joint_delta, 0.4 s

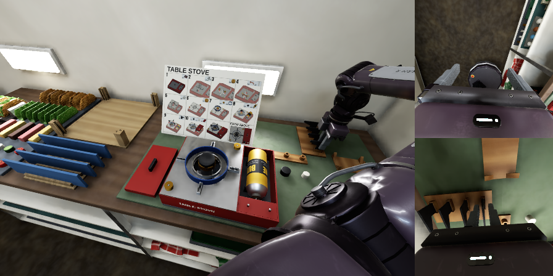R joints 25 116 -56 80 -65 28 28, 236 -698 60, 0 0 -100, -66 75 0, 20. L joints 8 130 -13 117 -68 34 -19, 354 447 163, 0 0 -100, 71 -71 0, 110. Torso joints 622. Base. Head -36 43. Camera 120 -50 539, 59 -43 -68, -59 -81 0

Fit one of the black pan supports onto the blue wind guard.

R500500499500500500500480 B500500500
